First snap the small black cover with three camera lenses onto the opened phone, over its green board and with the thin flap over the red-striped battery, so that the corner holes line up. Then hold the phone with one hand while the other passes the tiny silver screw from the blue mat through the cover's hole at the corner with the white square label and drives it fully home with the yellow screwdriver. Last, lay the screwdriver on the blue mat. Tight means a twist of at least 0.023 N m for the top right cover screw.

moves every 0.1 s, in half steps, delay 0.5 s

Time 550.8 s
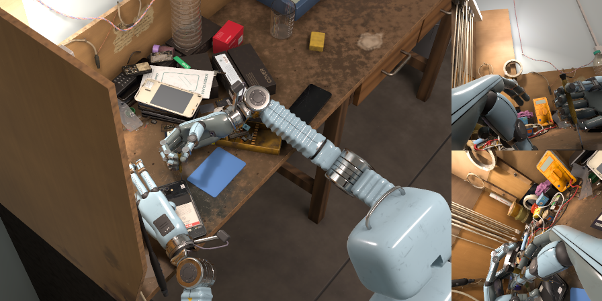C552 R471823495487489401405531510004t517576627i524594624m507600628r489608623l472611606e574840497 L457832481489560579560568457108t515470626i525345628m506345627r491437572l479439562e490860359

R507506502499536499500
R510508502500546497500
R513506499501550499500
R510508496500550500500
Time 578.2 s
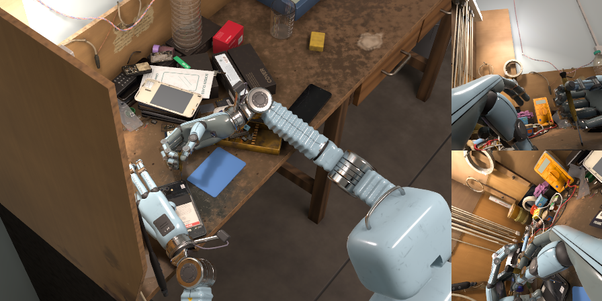C552 R471821495486486402405531509004t517576627i524594624m507600628r489608623l472611606e575842498 L457832481489560579560568458108t515470626i525345628m506345627r491437572l479439562e490860359

R500508503
R501508501
hold
R500506500
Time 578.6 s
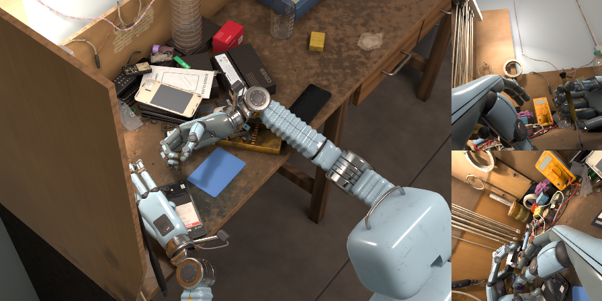C552 R471822495487486402405531509004t517576627i524594624m507600628r489608623l472611606e574840497 L457832481489560579560568457108t515470626i525345628m506345627r491437572l479439562e490860359

R500506500500502500500
R501506501500512500500
R503506503499522499500
R507506502500534497500
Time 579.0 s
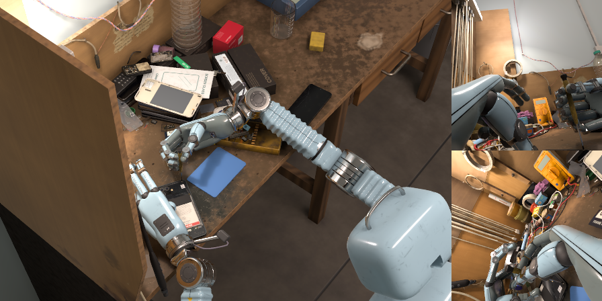C552 R471823496486486402405531509004t517576627i524594624m507600628r489608623l472611606e574841497 L457831481489560579560568457108t515470626i525345628m506345627r491437572l479439562e490860359

R510508502501546499500
R511508497500550500500
R511508495499550499500
R511508492499548499500
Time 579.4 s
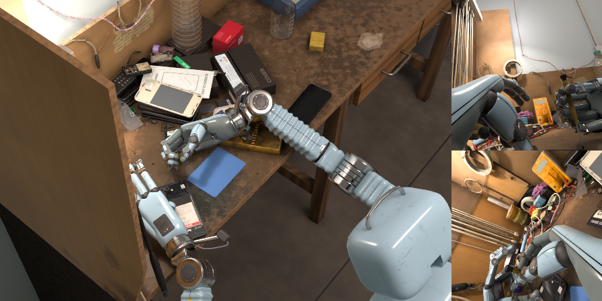C552 R471823496480486403406531515004t518576627i524594624m507600628r489608623l472611606e576843498 L457831481489560580560568457108t515470626i525345628m506345627r491437572l479439562e490860359

R509508489500546500500
R506508489500548500500
R506508492499550501500
R506506494499550501500
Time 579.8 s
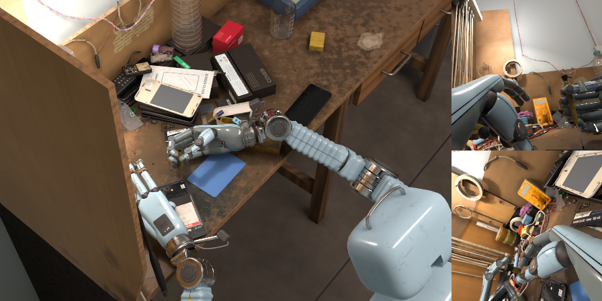C552 R472823496449486415417532545004t518576627i524594624m507600628r489608623l472611606e591853501 L457831481489560580560568457108t515470626i525345628m506345627r491437572l479439562e490860359

R504506493497550500500
R503506492497552500500
R502506490500552500500
R502506487500550500500e437508441
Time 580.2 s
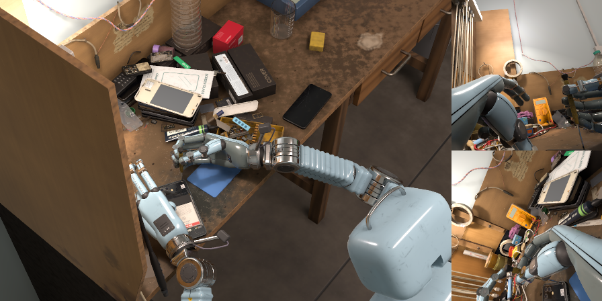C552 R472823495422487439438531572004t518576627i524594624m507600628r489608623l472611606e595859499 L457832481489560580560568457108t515470626i525345628m506345627r491437572l479439562e490860359

R500506489497548500500e440498447
R499506490497540500500e448494453
R500506492500530500500e464492466
R500502494500516500500
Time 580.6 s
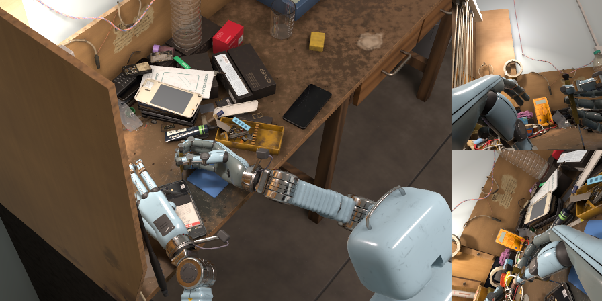C552 R473823496405486473469531590004t518576627i524594624m507600628r489608623l472611606e583869485 L457832480489560580560568458108t515470626i525345628m506345627r491437572l479439562e490860359

R499500499
R500498500
R500496500499498499500
R497496503500488500500
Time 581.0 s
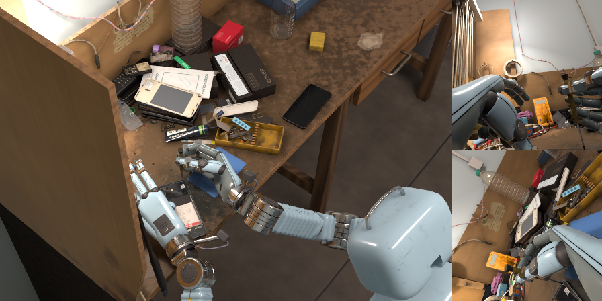C552 R473823495401485504499531595004t518576627i524594624m507600628r489608623l472611606e570869474 L457831480489560580560568458108t515470626i525345628m506345627r491437572l479439562e490860359

R496496507500474500500
R498498510500458500500
R498498510500448500500e566504562
R500500511500444500500e571492570
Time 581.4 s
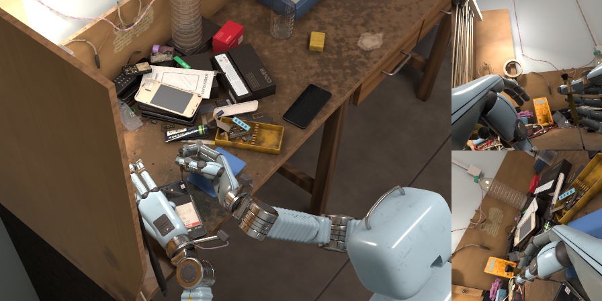C552 R473823495401486508503531595004t518576627i524594624m507600628r489608623l472611606e567868472 L457832481489560579560568457108t515470626i525345628m506345627r491437572l479439562e490860359

R498500510500444500500e571480570
R497498508500444500500
R497500508500444500500
R497500508500444500500
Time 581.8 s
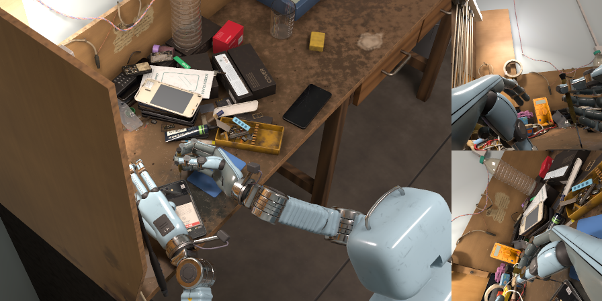C552 R472822495402486484481531593004t517576627i524594624m507600628r489608623l472611606e573869477 L457831481489560580560568457108t515470626i525345628m506345627r491437572l479439562e490860359

R497500511501446499500e536436551
R494498514501448499500e504452527
R493496513500446500500e469468505
R491496508500444500500
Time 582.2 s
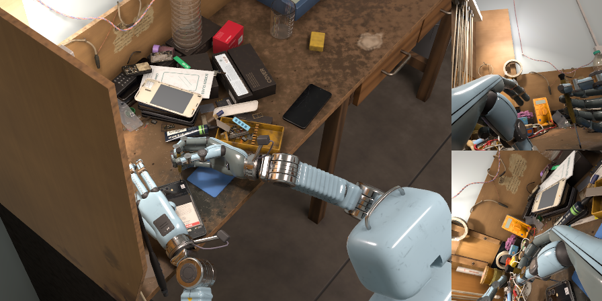C552 R471822495417486446444532577004t517576627i524594624m507600628r489608623l472611606e587865492 L457831481489560579560568457108t515470626i525345628m506345627r491437572l479439562e490860359

R490496504501446501500
R492496500501454501500
R496496499501464501500
R497498500500480500500
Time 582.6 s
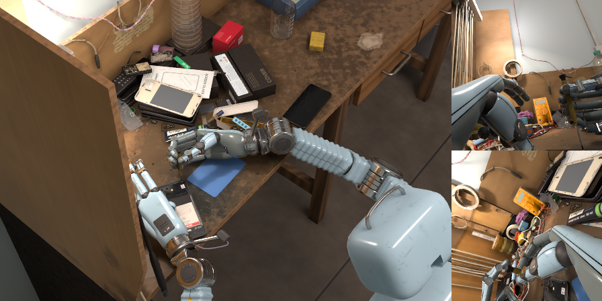C552 R471823495446486417419533548004t517576627i524594624m507600628r489608623l472611606e594854502 L457831481489560579560568457108t515470626i525345628m506345627r491437572l479439562e490860359

hold
R500504500
hold
hold
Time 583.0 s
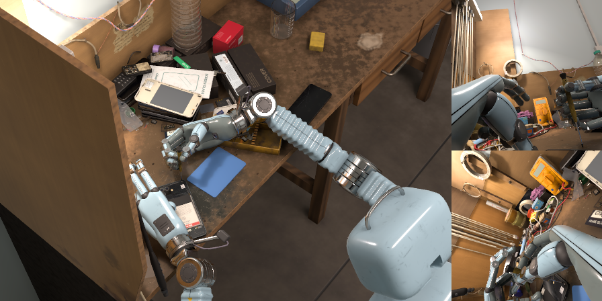C552 R471822496481486403406532514004t517576627i524594624m507600628r489608623l472611606e579845499 L457832481489560579560568457108t515470626i525345628m506345627r491437572l479439562e490860359

hold
R500502503
R500504503
R500504500499500501500
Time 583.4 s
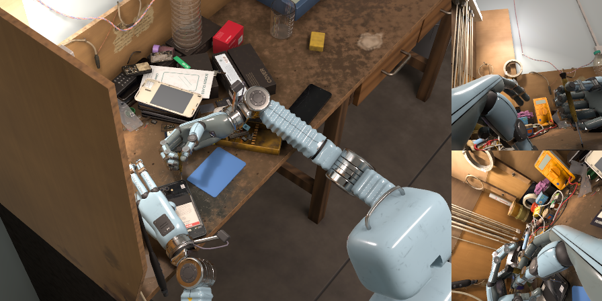C552 R471822495487485402406532508004t517576627i524594624m507600628r489608623l472611606e574840498 L457831481489560579560568457108t515470626i525345628m506345627r491437572l479439562e490860359

R500504500
R500504500
R500506500500502500500
R503506500500512497500
R504506501500522497500
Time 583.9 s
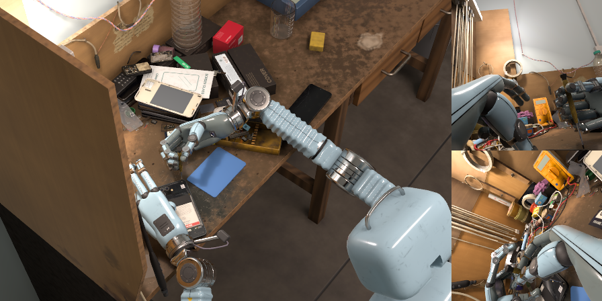C552 R471823496486486402406532509004t517576627i524594624m507600628r489608623l472611606e574840498 L457831481489560579560568457108t515470626i525345628m506345627r491437572l479439562e490860359

R507506502500534500500
R508506500500546500500
R511506497499550499500
R511506495499548499500
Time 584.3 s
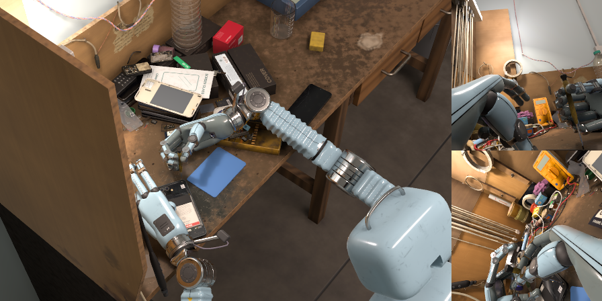C552 R471823496486485402405531509004t518576627i524594624m507600628r489608623l472611606e574841497 L457831481489560579560568457108t515470626i525345628m506345627r491437572l479439562e490860359

R511506492500546500500
R509506489500546500500
R509506489500548500500
R506506492500550500500
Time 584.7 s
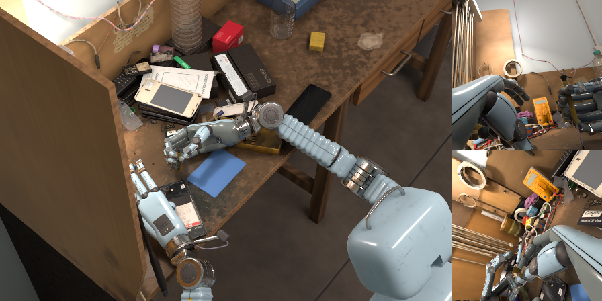C552 R471823496461485409411532533004t518576627i524594624m507600628r489608623l472611606e587851500 L457831481489560580560568457108t515470626i525345628m506345627r491437572l479439562e490860359

R504506493499550501500
R504506493497550500500
R503506492497550500500
R502506490499550501500
